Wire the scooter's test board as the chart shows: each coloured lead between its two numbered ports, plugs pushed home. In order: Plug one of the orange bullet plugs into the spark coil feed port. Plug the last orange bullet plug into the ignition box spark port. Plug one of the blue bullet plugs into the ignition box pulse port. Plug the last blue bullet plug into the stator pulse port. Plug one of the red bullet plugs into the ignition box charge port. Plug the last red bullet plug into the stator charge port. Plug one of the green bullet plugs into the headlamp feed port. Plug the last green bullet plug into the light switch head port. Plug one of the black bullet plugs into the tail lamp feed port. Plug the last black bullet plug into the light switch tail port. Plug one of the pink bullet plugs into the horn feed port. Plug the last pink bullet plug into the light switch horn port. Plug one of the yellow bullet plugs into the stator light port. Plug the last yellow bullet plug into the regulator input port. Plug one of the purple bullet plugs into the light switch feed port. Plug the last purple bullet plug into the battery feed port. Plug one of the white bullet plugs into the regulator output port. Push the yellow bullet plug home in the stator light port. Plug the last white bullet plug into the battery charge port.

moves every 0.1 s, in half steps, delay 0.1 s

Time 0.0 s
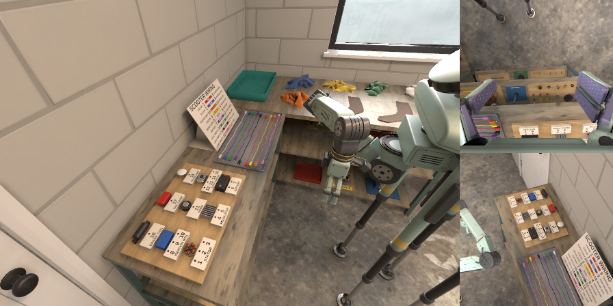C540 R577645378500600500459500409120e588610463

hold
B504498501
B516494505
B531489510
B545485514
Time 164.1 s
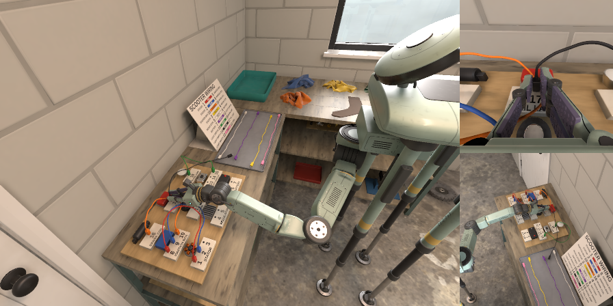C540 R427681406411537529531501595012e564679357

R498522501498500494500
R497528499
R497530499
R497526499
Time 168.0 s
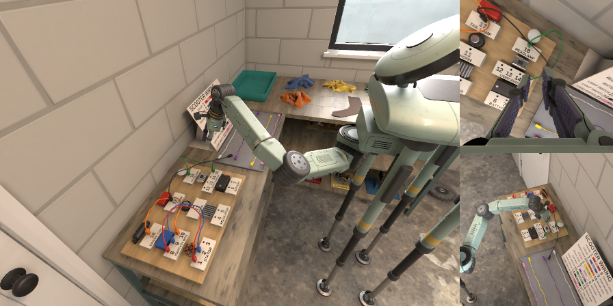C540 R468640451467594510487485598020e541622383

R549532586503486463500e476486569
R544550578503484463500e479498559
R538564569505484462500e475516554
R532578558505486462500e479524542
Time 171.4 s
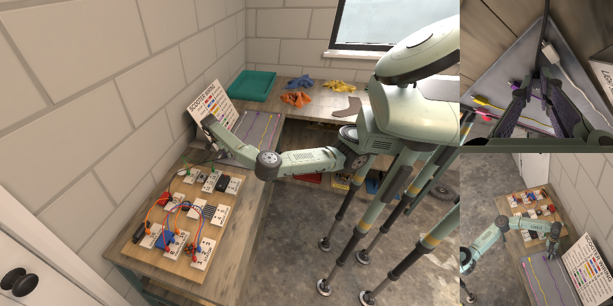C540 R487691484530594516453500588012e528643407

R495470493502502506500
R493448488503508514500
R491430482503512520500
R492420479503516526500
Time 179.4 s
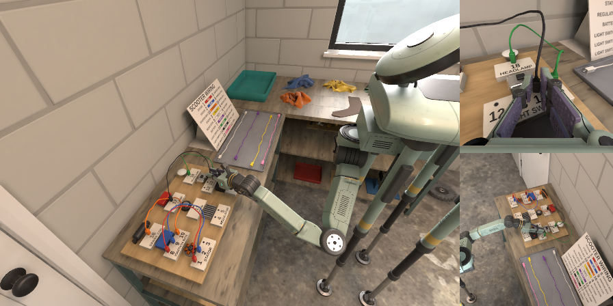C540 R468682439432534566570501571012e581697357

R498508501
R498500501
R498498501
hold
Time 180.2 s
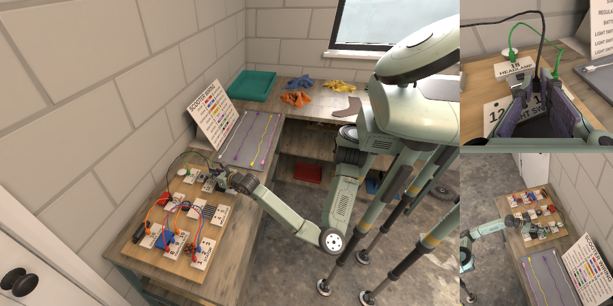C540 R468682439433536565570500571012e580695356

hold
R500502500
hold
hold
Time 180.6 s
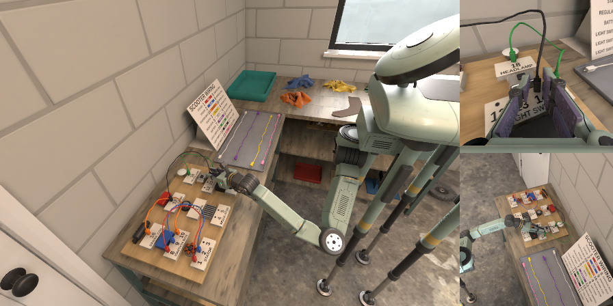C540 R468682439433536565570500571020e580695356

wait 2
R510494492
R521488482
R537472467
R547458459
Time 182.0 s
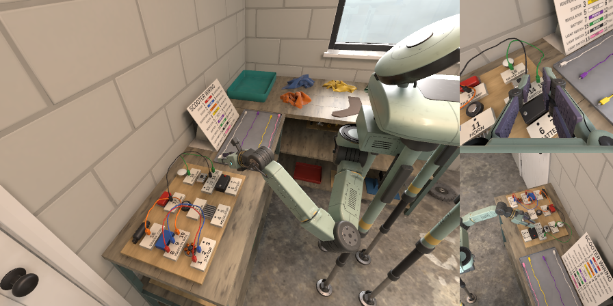C540 R486650434448558563582513556020e576662345

R542448532470522494500
R547458536467522493500
R553470540467522493500
R555480546469522492500
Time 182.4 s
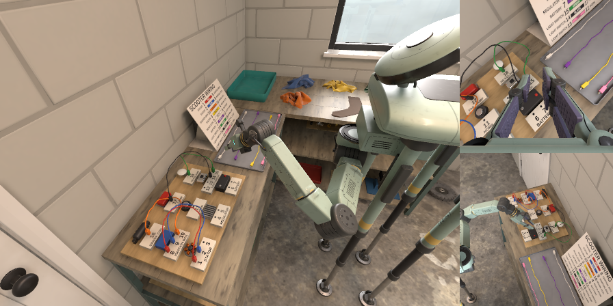C540 R496641441460573555590520539020e569643348

R557494545469522492500
R559502544469522492500
R559510544469522492500
R557518543469522492500
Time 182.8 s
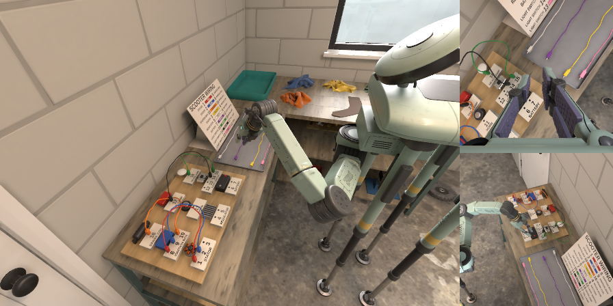C540 R508641450472586543596521520020e563630354

R554528542467522493500
R553538540467522493500
R547546536469520492500
R544554533469522492500
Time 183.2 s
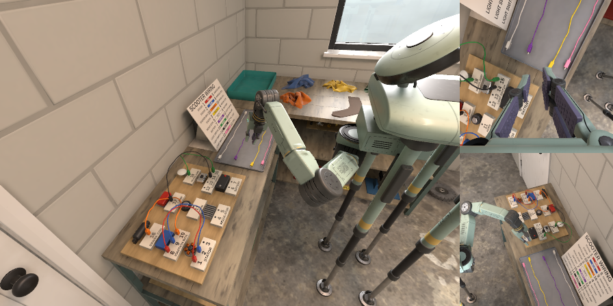C540 R517647457481594528598519503020e558623360

R540558528469522492500
R537560525467522493500
R532562522469520492500
R529566521469520492500
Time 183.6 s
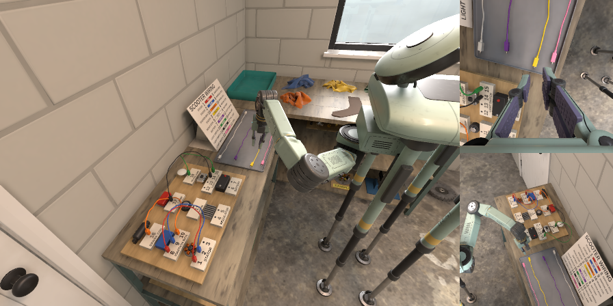C540 R526661464490599505598511482020e549617373

R527566520470520494500
R528564519472520493500
R526558518479516495500
R523552517483512495500
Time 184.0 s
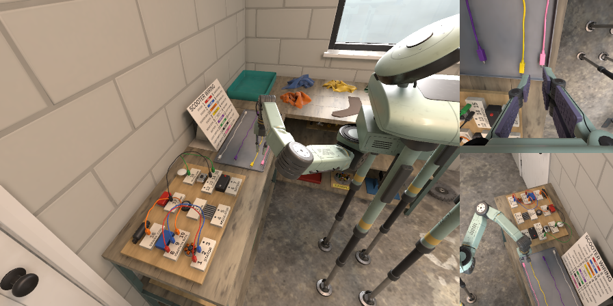C540 R532674468494599487595502467020e542615385

R515536512
R509522507
hold
hold
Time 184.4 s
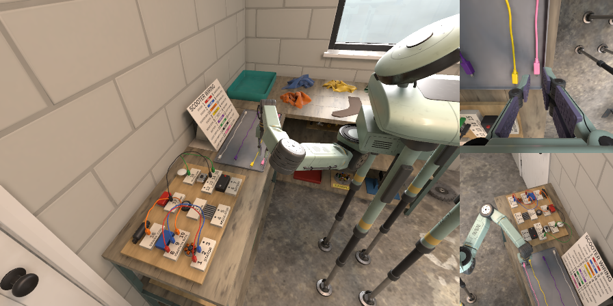C540 R534680469494598483594500465020e539616389

R501500502500500500500
hold
R500502500502500499497
R499510496509498497500
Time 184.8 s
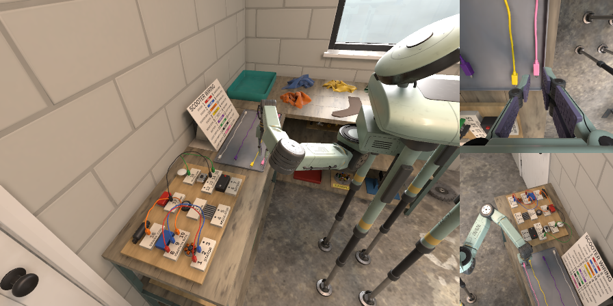C540 R534680470494598483594500465020e539616390

R497522493517498494500
R496534489522498492500
R497538491523498494500
R498536494516498496500
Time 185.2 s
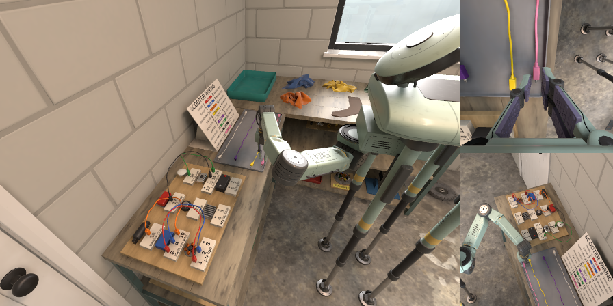C540 R534685468499600496594500466017e541622382

R501530497
R500520500
R498510501
R494504502
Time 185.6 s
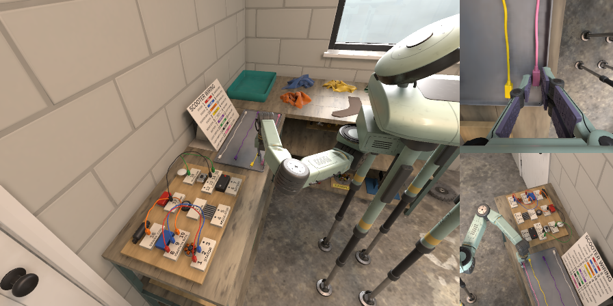C540 R533690468500600500594500467017e542628378

R491502503
R489502504
R490502502
R494496502498500501500
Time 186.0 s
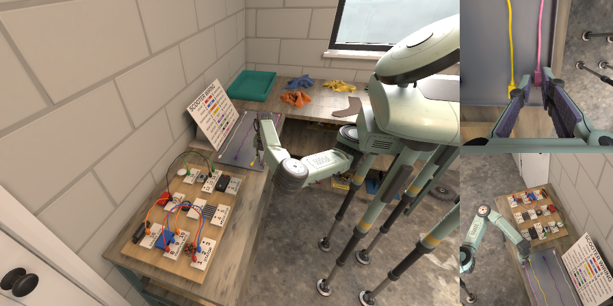C540 R532690468500600500594500467017e541629378

R498488501496500501503
R502478506487500505500
R505472507476500509500
R504472511467500510500
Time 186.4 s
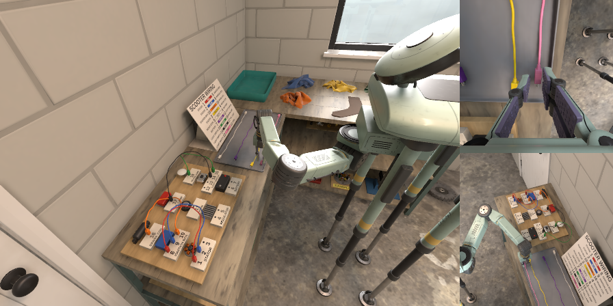C540 R532687469497600491594500466020e539623385

R504474511466500511500
R504476511468500512500
R503480509474500510500
R502490506
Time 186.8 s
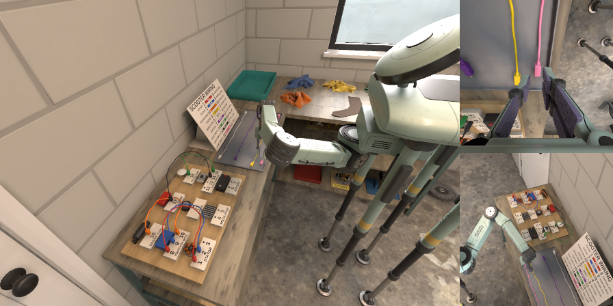C540 R533682471490595470594500467020e537613400

R501496502494500502500
hold
hold
R498510501500502494500
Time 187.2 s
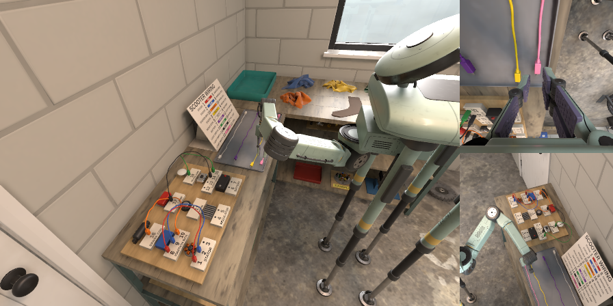C540 R533681472489594467594500467020e536612402

R498520501497504486500
R496530501496504482500
R496534501494504483500
R498534501495504487500
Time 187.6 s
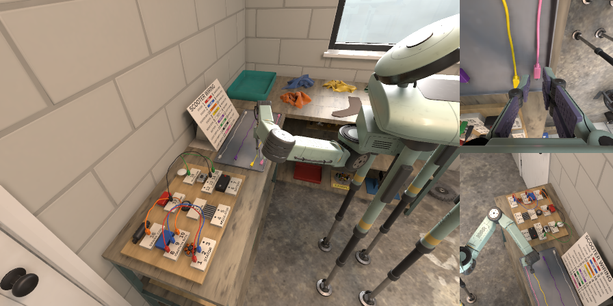C540 R532686472497594465593490465020e535615403

R502528499
R502520499
R502512499
hold
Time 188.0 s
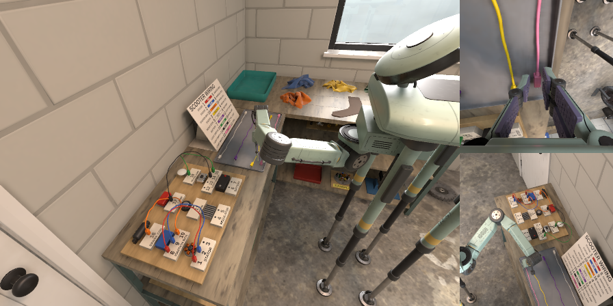C540 R532691472500593464592486463020e533620405

R500502500500500500491
R502500499
R504500499500500500486
R504498499
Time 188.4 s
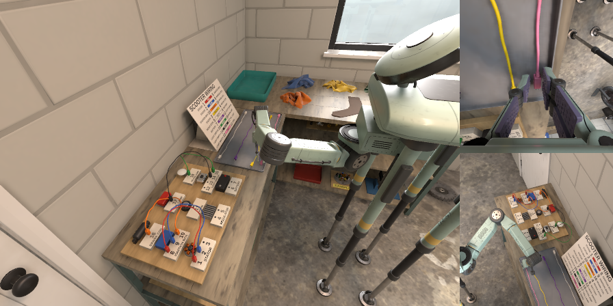C540 R533691472500593464592486464020e533620405

hold
hold
hold
hold
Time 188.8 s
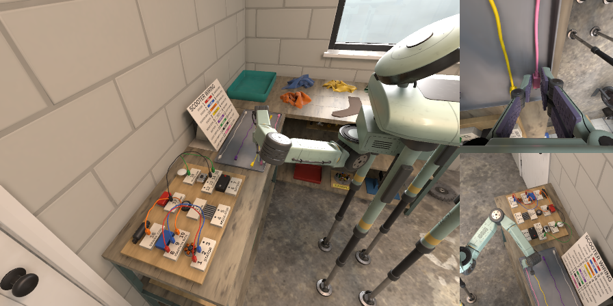C540 R533691471500593464592486463013e533620404

hold
hold
hold
hold
R499486498503498501500
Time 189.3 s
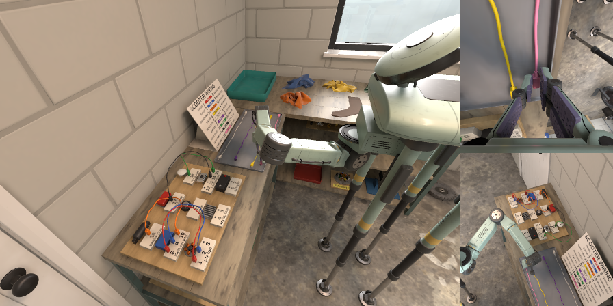C540 R533691472500593464592486463012e533620404

R499468498505496502500
R496444495508492505500
R493424492514486508500
R487410488521480511500
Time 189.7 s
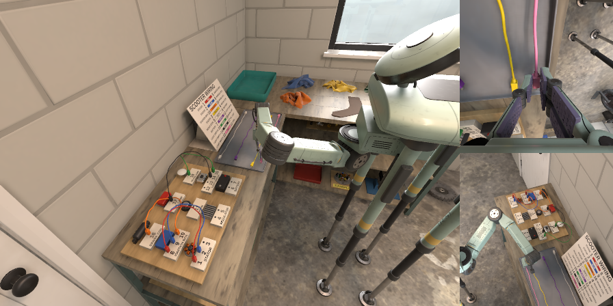C540 R532683471499595468594490467012e536615399

R484406485526476514500
R480408482527476516500
R478408480527474516500
R475408477527474516500
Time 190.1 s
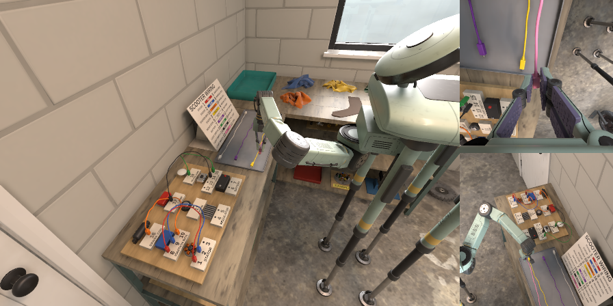C540 R529664468493599485598505482012e545608386

R471410473529474515500
R465420468527476516500
R457428465527476516500e537510444
R449436459527474516500
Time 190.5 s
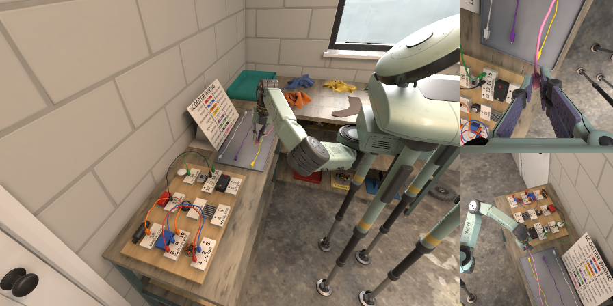C540 R524648463484599501599516499012e553607376

R442444453529474515500
R436460449527476516500
R429472445528474517500
R428486444528474517500
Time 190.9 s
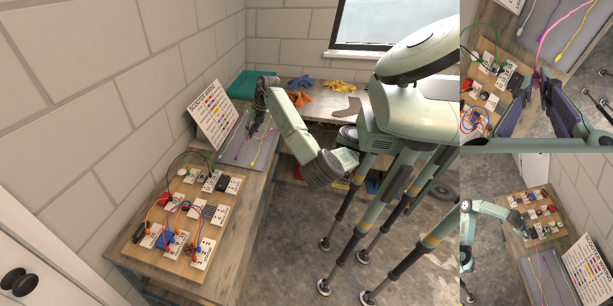C540 R512636453472595516595524521012e560611365

R428492444528476517500
R425496441528476517500
R425500441528474517500
R427504442527474516500
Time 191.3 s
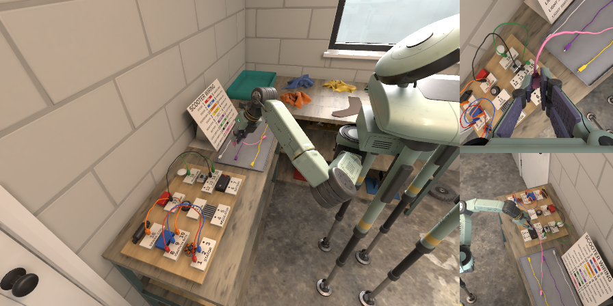C540 R495634440456585529584529545012e567623353

R428508444527476516500
R430516445528476517500
R431524447528474517500
R436536449528474517500
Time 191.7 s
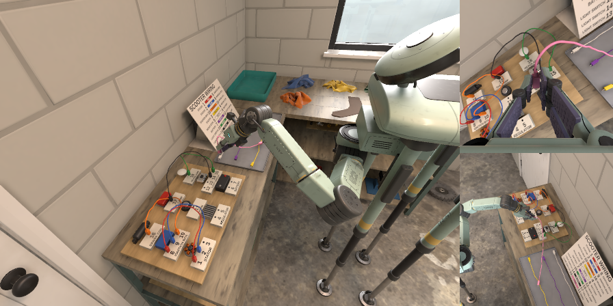C540 R482636430443574535573527562012e570633348

R440548454527474516500
R449564459527474516500
R455574465528476517500
R463582469528476517500
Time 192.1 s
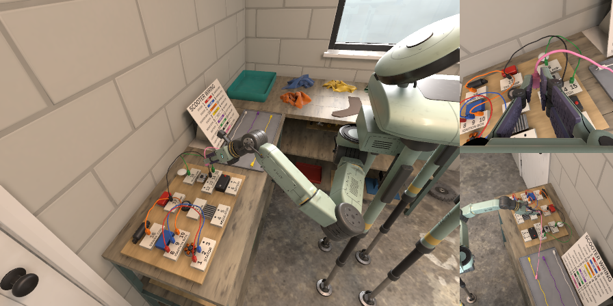C540 R468647419427558536555519581012e577653344

R471586473527476516500
R474588471527476516500
R475586467525476516500
R471574457519482512500
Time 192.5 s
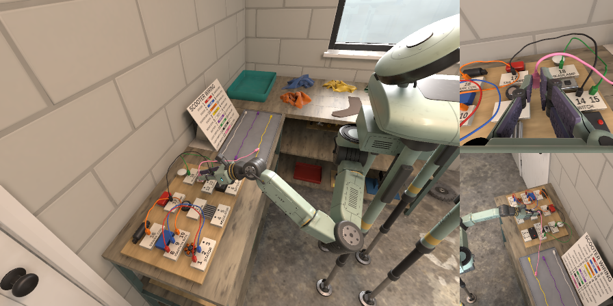C540 R462665412415542533539508592012e583677345

R469562445515486507500
R471540440508492504500
R475526443
R482510458
